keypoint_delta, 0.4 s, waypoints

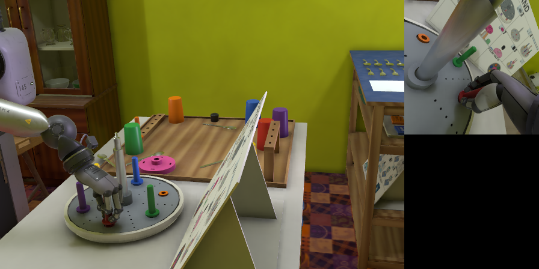R -212 490 813, 1 100 -1, 87 -2 -49, 10, tips 12 24 104, 18 46 105, 3 47 104, -8 34 55. Base. Camera 1336, -2 37 93, 100 4 0

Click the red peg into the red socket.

R499518499499500499491501504t500507499i499509502m500499501r500500500 B500500500
